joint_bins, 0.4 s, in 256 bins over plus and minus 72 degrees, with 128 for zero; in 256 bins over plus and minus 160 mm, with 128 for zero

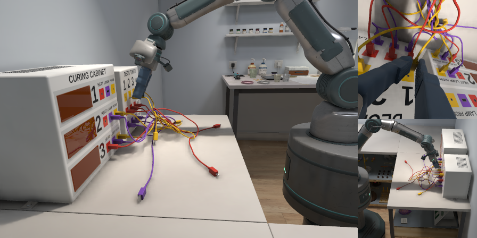R joints -18 32 83 18 47 -17, 669 270 162, 25 32 -92, -45 88 18, 12. Torso joints 38. Base. Camera 164 904 314, 45 -84 -30, -88 -47 -3

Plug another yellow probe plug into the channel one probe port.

128 128 128 128 128 128 0 128 128 128 128
